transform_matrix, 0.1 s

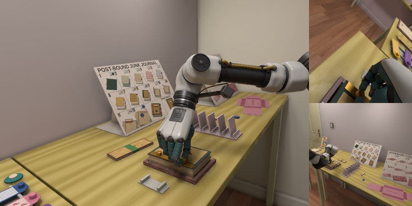R 485 -339 813, -1 -1 -100, 60 80 -1, 2, tips 17 33 106, 18 58 108, 6 43 67, -10 40 60, -21 40 54. Base. Camera 587 124 1092, -9 -96 -25, -99 10 -5
matrix: -0.803 0.596 -0.006 0.485 0.596 0.803 -0.006 -0.339 0.001 -0.009 -1.000 0.813; gripper: 0.002; thumb: 0.017 0.033 0.106; index: 0.018 0.058 0.108; middle: 0.006 0.043 0.067; ring: -0.010 0.040 0.060; little: -0.021 0.040 0.054
base: 0.000 0.000 0.000

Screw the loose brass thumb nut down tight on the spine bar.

matrix: -0.445 0.895 -0.001 0.484 0.895 0.445 -0.002 -0.338 -0.001 -0.002 -1.000 0.812; gripper: 0.000; thumb: 0.019 0.040 0.103; index: 0.020 0.050 0.104; middle: 0.006 0.043 0.065; ring: -0.010 0.041 0.057; little: -0.021 0.041 0.053
